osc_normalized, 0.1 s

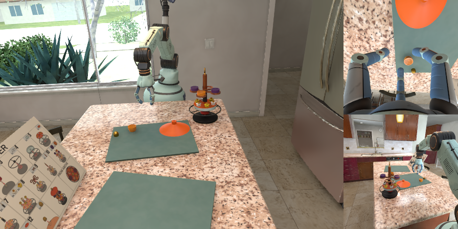R -121 -618 1080, 1 0 -100, -40 -92 -1, 58, tips 0 -37 146, 32 19 146, -32 18 146. Base. Camera 71 -1911 1590, -5 91 -42, 100 2 -6

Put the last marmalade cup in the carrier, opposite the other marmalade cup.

[-0.111, -0.060, -0.072, 0.000, 0.004, -0.042, 0.18, 0.000, 0.000, 0.000, 0.000, 0.000, 0.000, 0.000, 0.000, 0.000, 0.000, 0.000, 0.000]
